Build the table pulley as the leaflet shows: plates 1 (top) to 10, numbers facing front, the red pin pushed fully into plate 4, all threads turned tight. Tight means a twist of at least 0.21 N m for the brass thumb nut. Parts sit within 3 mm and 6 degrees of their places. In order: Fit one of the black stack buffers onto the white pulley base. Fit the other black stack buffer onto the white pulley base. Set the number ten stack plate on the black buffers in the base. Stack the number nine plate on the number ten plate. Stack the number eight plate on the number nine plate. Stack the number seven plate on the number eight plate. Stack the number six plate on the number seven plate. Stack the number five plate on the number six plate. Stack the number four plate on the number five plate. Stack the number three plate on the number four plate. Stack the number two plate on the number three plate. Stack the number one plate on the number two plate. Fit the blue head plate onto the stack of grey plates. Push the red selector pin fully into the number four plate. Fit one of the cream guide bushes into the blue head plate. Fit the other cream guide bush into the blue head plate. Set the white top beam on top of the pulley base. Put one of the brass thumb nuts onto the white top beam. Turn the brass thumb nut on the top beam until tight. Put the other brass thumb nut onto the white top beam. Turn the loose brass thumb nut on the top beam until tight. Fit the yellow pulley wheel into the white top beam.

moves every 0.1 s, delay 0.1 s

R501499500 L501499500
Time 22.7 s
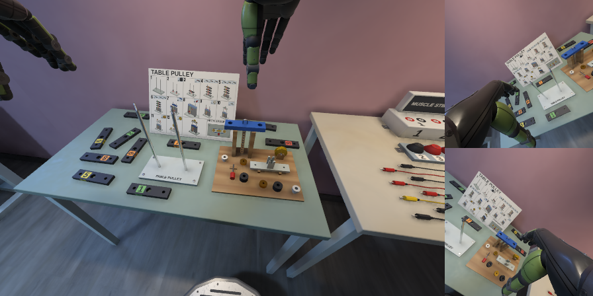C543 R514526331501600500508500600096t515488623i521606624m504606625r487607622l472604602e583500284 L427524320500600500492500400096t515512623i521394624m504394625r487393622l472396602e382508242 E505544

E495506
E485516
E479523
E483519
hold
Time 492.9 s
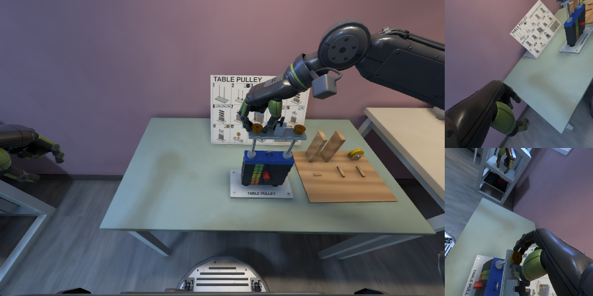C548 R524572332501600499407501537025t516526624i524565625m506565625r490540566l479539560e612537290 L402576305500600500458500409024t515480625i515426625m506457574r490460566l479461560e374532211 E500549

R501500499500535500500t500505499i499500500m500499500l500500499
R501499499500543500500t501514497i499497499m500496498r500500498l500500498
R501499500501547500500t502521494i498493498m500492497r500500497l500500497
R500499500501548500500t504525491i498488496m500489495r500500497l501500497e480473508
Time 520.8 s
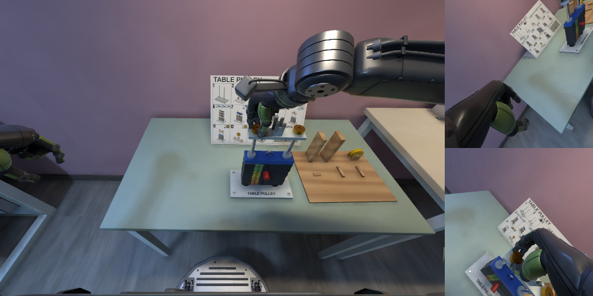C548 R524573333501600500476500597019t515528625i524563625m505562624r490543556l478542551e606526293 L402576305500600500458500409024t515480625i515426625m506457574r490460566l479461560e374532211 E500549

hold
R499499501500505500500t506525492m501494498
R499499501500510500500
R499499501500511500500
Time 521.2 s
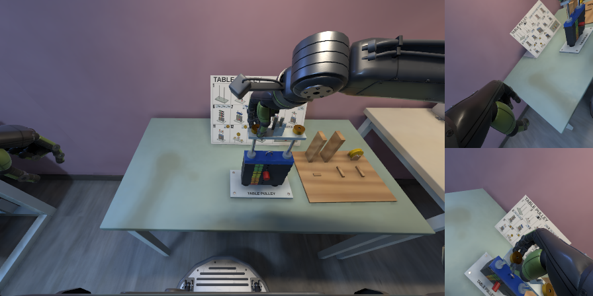C548 R524573333501600500482500598020t515528625i524562625m506562624r490543556l478542551e605525293 L402576305500600500458500409024t515480625i515426625m506457574r490460566l479461560e374532211 E500549

R499500501500510500500
R499499501500507500500t506524492i497487496
Ri497488496
hold
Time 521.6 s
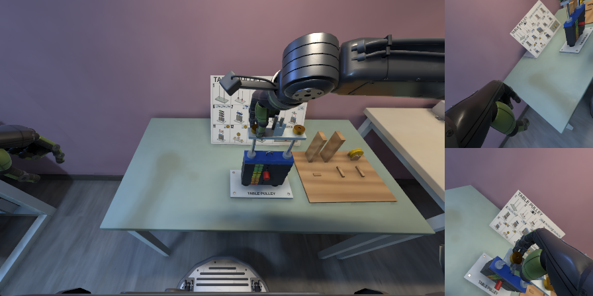C548 R524573333501600500494500600020t515528625i524562626m506562625r490543556l478542551e602523295 L402576305500600500458500409024t515480625i515426625m506457574r490460566l479461560e374532211 E500549

hold
R499500501500504500500
R499500501500509500500
R499500501500511500500
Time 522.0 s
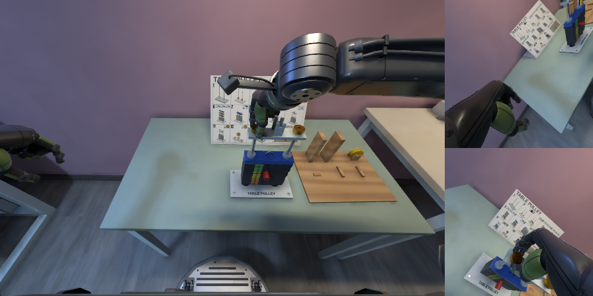C548 R524573333501600500501500600020t515528625i524563626m506562625r490543556l478542551e600523296 L402576305500600500458500409024t515480625i515426625m506457574r490460566l479461560e374532211 E500549

R499500501500511500500
R499500501500507500500
hold
hold
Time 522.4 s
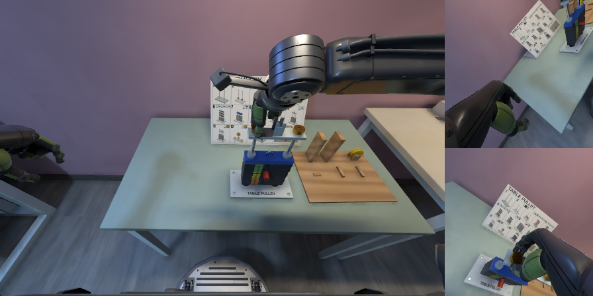C548 R524573333501600500511500599020t515528625i524562626m506563625r490543556l478542551e598521297 L402576305500600500458500409024t515480625i515426625m506457574r490460566l479461560e374532211 E500549

R499500501499505500500e494494501
R499500501499510500500
R499500501500511500500
R499500501500510500500
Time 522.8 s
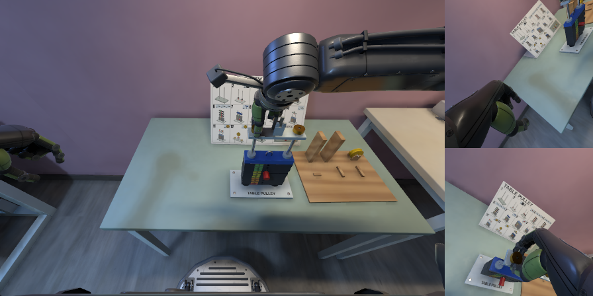C548 R524573333500600500523500597020t514528625i524562626m506563625r490543556l478542551e595519298 L402576305500600500458500409024t515480625i515426625m506457574r490460566l479461560e374532211 E500549

R500500501499507500500
hold
Rt508524492
hold
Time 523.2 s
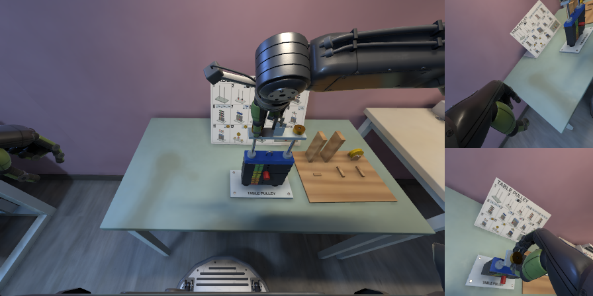C548 R524573333501600500529500596020t514528625i524563626m506563625r490543556l478542551e594519298 L402576305500600500458500409024t515480625i515426625m506457574r490460566l479461560e374532211 E500549

R499500501500501500500
R499500501500505500500
R499500501500509500500
R499500501499511500500
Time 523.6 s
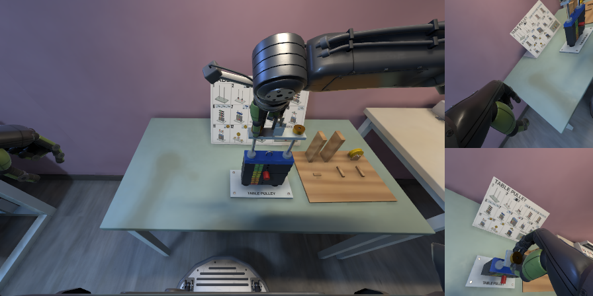C548 R524573333501600500535499594020t515528625i524563626m506563625r490543556l478542551e591518299 L402576305500600500458500409024t515480625i515426625m506457574r490460566l479461560e374532211 E500549

R499500501499510500500
R499500501500506500500
hold
hold
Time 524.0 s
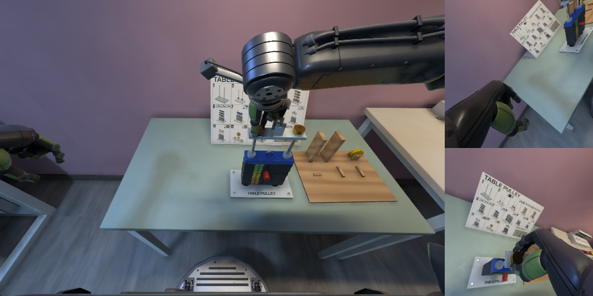C548 R524573333501600500544499590020t515528625i524562626m506563625r490543556l478542551e589517300 L402576305500600500458500409024t515480625i515426625m506457574r490460566l479461560e374532211 E500549

R500500501499505500500
R500500501499510500500
R499500501499511500500e487489500
R499500501500510500500t509525492m499493497e487484497
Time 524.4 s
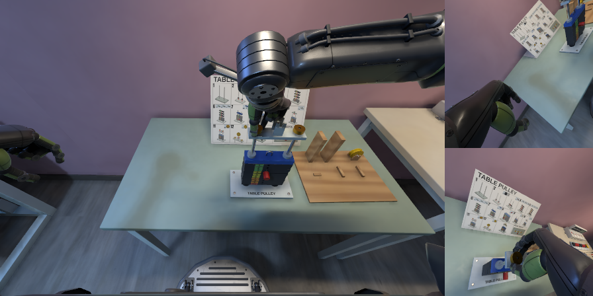C548 R524573333501600500554500584020t514528624i524562626m506563625r490543556l478542551e586515300 L402576305500600500458500409024t515480625i515426625m506457574r490460566l479461560e374532211 E500549

R500500501500506500500
hold
hold
Rt507518495i498490497m500495498
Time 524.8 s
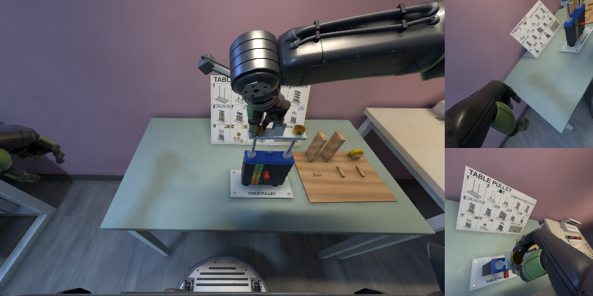C548 R524573333501600500558499581020t514528625i524563626m505563625r490543556l478542551e585513300 L402576305500600500458500409024t515480625i515426625m506457574r490460566l479461560e374532211 E500549

Rt503506498i499497499m500498499
Rt500499500i500501500m500501500
R500500501t500497500i500503500m500503500
Rt500496500i500505500m500505500
Rt501492500i500511500m501511500r500500503l500498504
Rt501494500i500508500m501508501r500499504l500499503
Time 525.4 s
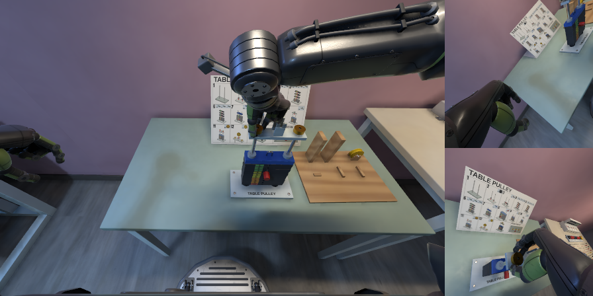C548 R524573333501600500558500581028t514524625i524567626m505567625r490543556l478542551e584513300 L402576305500600500458500409024t515480625i515426625m506457574r490460566l479461560e374532211 E500549

Rt501497500r500498507l501498506
Rm501500500r500499504l501499503
Rr500500504l500500502
R501500500500499500500r500500502l500500502
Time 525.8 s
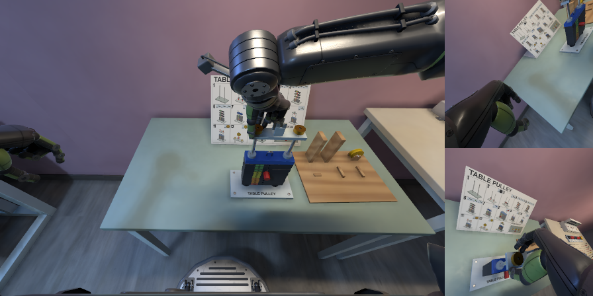C548 R524573333501600500558500581039t515519624i524573626m506573625r490541562l479539556e584513300 L402576305500600500458500409024t515480625i515426625m506457574r490460566l479461560e374532211 E500549

R501500500500490500500r500500502
R501499500500478500500t500501500r500500502
R502499500500465500500r500500502l500500502e532509488
R502499500500454500500
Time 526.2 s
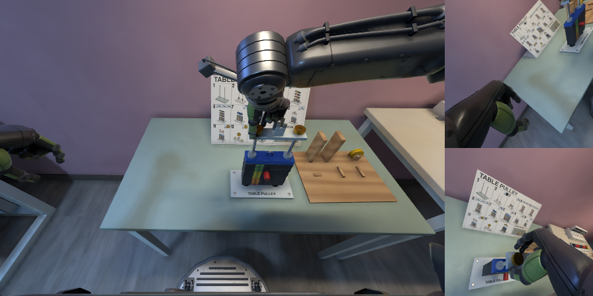C548 R524573333501600500545500589038t515520624i524573626m506573625r490541564l478539558e589514299 L402576305501600500458500409024t515480625i515426625m506457574r490460566l479461560e375532211 E500549

R502499499500450501500r500499501l501500501
R501499499500449501500e540525482
R501499500500451500500
R501499500500453500500
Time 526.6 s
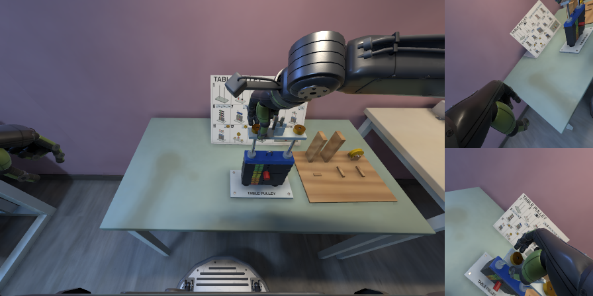C548 R524573333501600499466501594038t515520625i524573626m506573625r490540566l479539559e608525290 L402576305500600500458500409024t515480625i515426625m506457574r490460566l479461560e374532211 E500549

R501500500500454501500
R501500501500455501500
R501499501500460500500e501523507
R501499500500467500500
